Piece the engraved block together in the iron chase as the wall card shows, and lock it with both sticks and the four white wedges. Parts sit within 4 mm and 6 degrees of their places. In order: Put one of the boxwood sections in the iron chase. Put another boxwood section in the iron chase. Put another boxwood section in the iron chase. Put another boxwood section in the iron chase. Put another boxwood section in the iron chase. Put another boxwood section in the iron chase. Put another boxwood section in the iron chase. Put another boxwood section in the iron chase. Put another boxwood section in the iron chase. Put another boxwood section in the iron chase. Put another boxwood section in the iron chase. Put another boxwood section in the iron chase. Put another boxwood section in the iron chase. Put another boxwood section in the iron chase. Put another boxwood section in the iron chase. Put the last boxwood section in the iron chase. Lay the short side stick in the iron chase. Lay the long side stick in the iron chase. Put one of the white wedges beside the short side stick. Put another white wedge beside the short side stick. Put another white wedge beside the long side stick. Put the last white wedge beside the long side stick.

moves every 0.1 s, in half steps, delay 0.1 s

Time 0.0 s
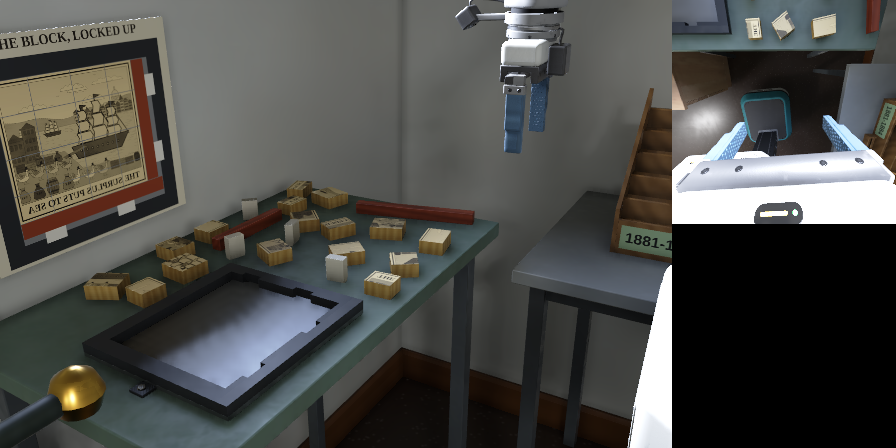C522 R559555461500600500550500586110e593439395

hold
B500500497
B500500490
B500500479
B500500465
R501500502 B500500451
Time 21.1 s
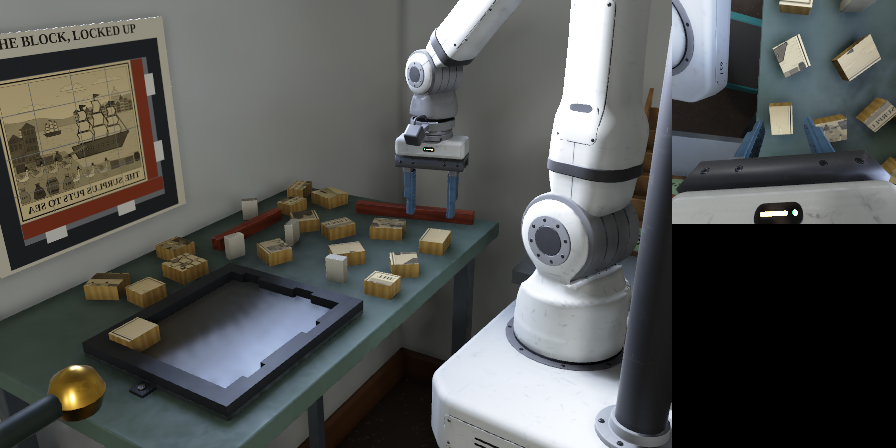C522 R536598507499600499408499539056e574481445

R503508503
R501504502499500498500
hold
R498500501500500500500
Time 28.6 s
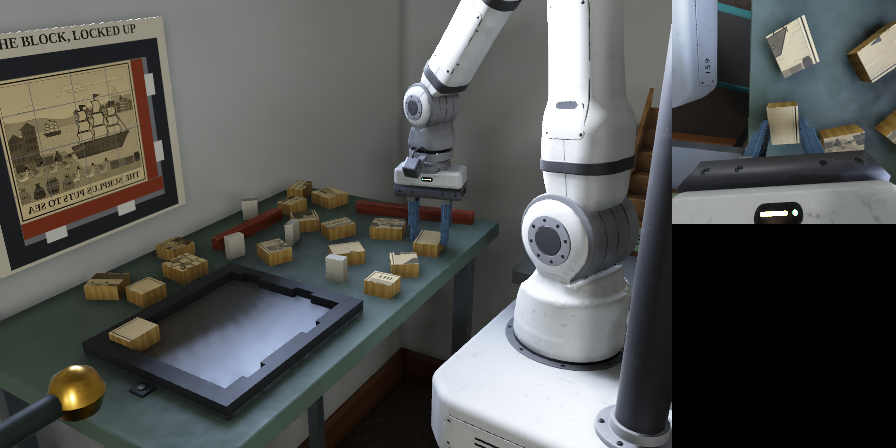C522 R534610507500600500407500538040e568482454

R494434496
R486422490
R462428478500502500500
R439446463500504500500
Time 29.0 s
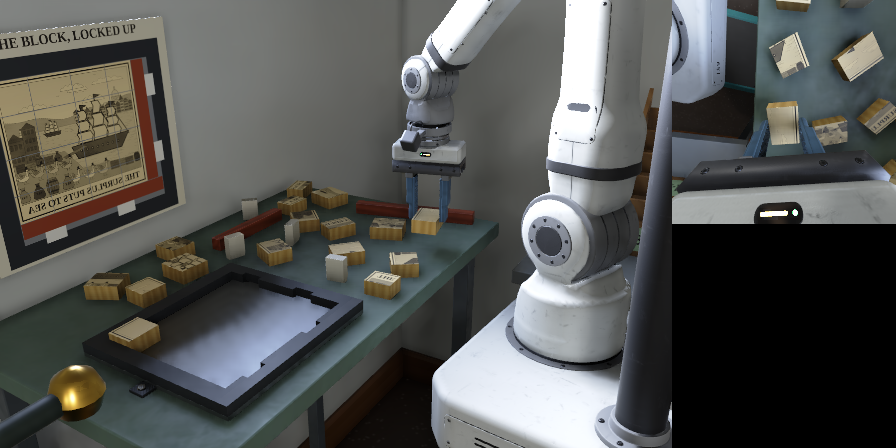C522 R533597506500600500407500538040e574481445

R415472450498506501500
R399492440498506501500
R390502434498508501500
R389502431498508501500
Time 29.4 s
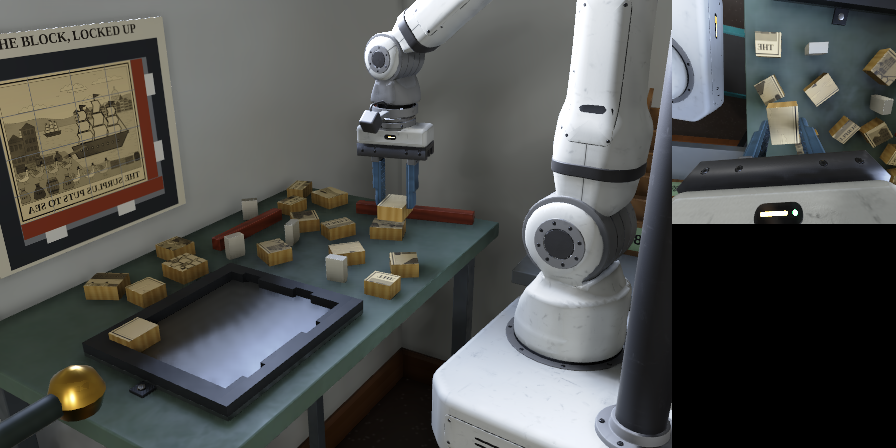C522 R516590496501600500409500541040e575481444

R389500431499508503500
R387502431499506503500
R387502431498506501500
R385502432498508501500
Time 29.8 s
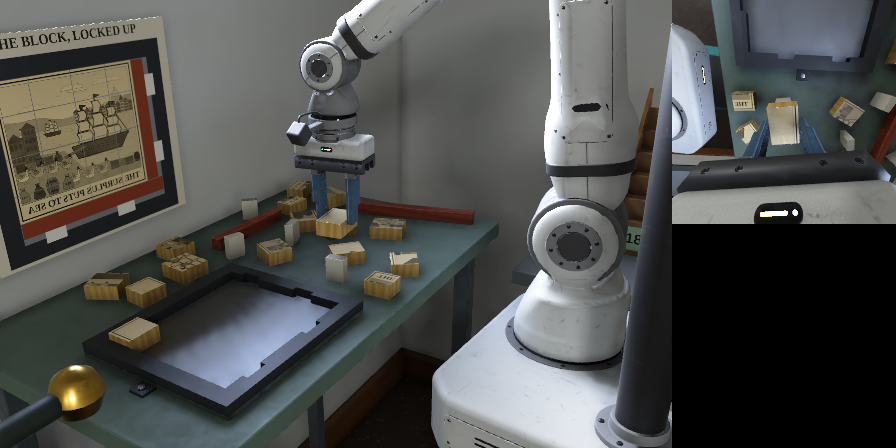C522 R492590481500600500411500546040e565481449

R385502432499508503500
R387502431499508503500
R387504431500508500500
R388510433500508500500
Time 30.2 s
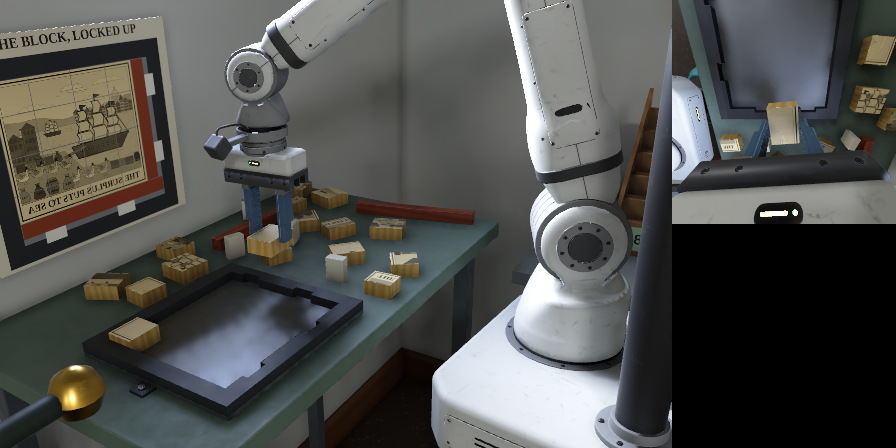C522 R468590466500600500414500551040e547485451

R390520434498506501500
R396530438499506503500
R415536450499506503500
R439538463
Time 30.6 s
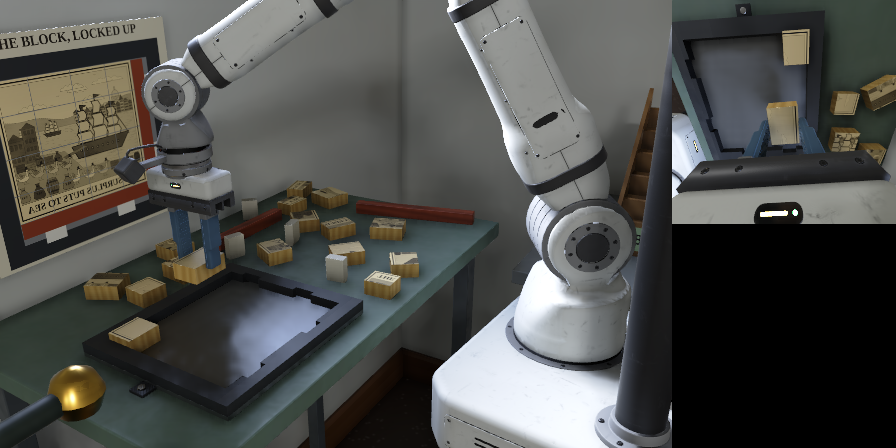C522 R445593452501600500417500555040e528492448

R467532480
R486524492500502500500
R495512498
hold
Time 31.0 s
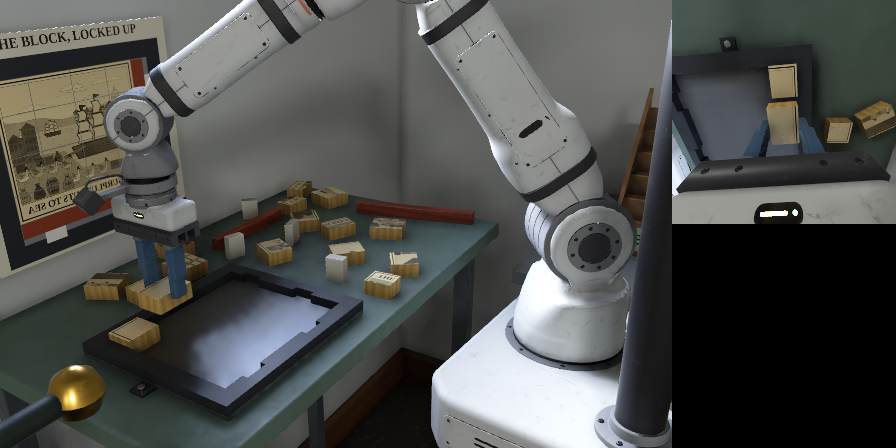C522 R436600447500600500418500557040e519497446

R500502500
hold
hold
hold
R513512495
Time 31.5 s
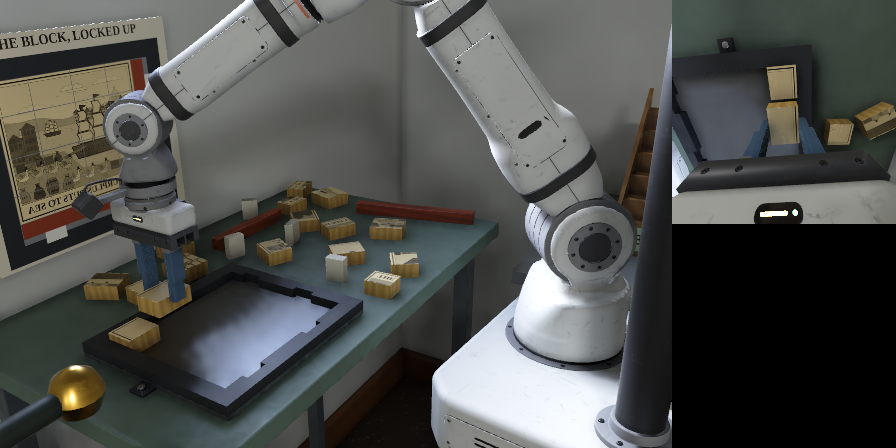C522 R436601447500600500418500557040e518498446

R522526492
R517530494
R505528496
R499522496
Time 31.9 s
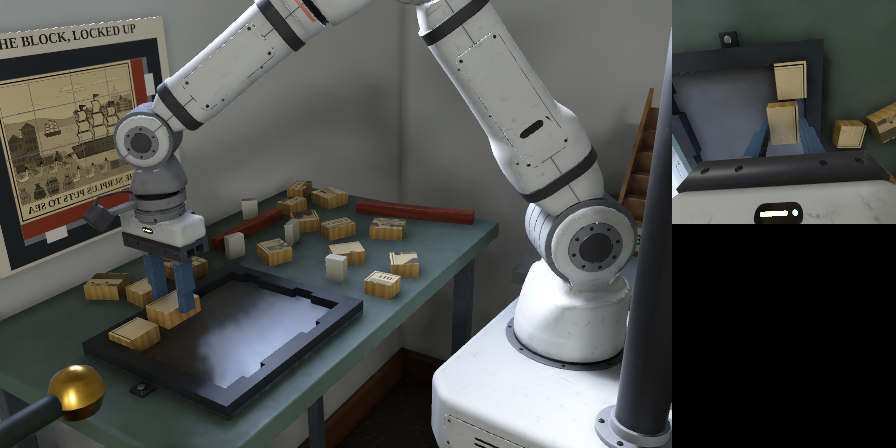C522 R439605446500600500418500557040e519497445

R497514497
R497508497
hold
R499502498
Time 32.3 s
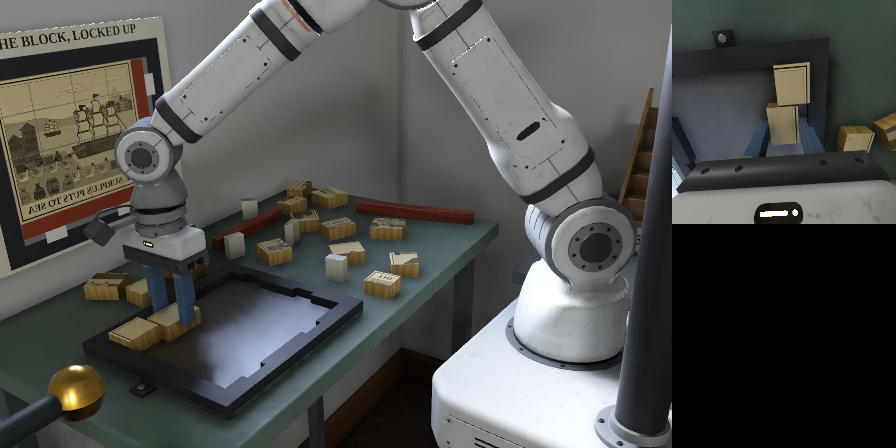C522 R439609445500600500418500557040e517499445

hold
hold
R500502500501500502510
R500502500501500502505
hold
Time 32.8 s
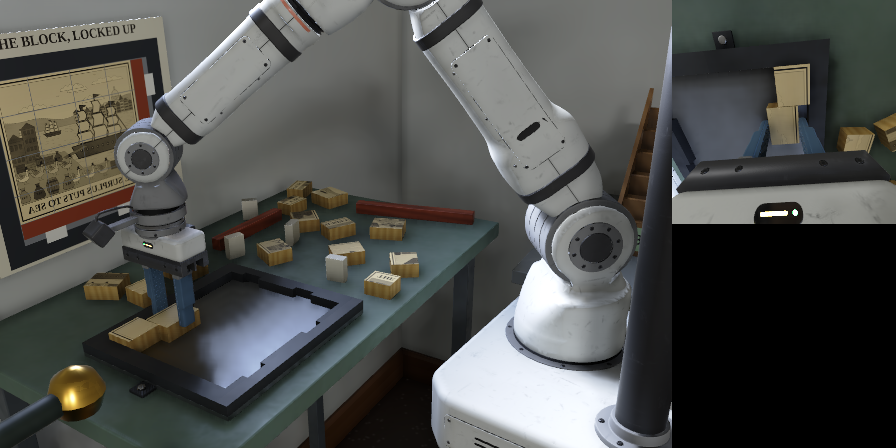C522 R438609445500600500418500557040e517499445

hold
R500496500502500506500
R500492500510500515500
R501490502517500522500
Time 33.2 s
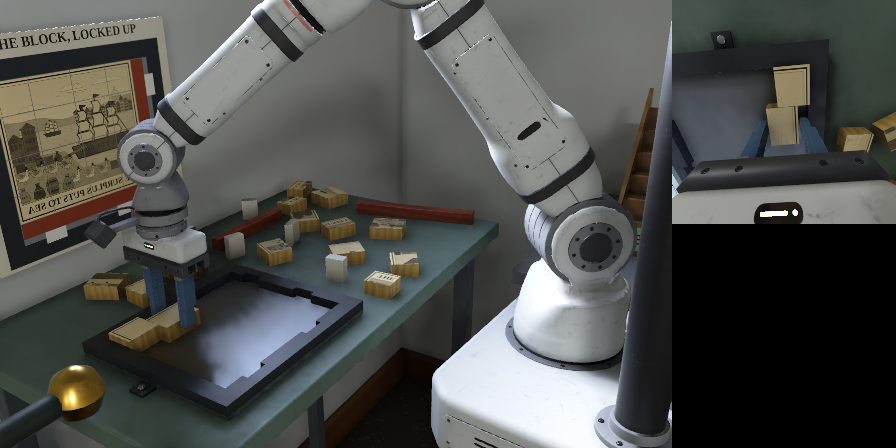C522 R438609445497600502418496557045e517498445

R499492503517500523500
R493496505511500519500
R486498509505500509500
R485498510
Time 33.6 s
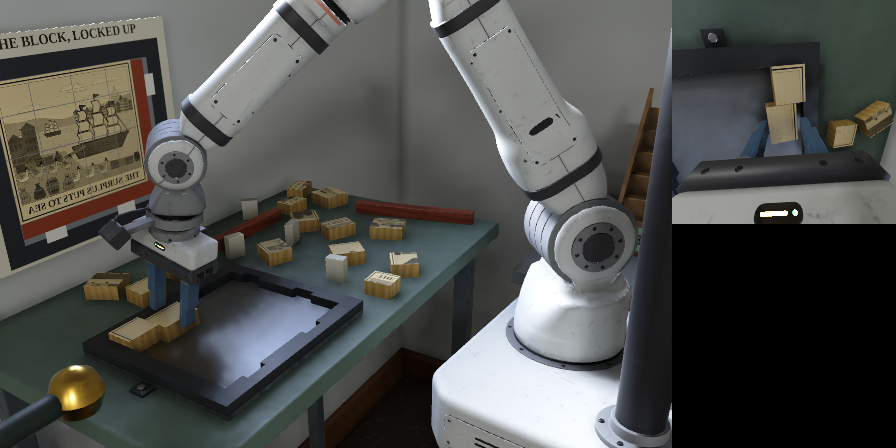C522 R438607446482598512420479556045e523495443

R486500509
R492500507
R495500504
hold
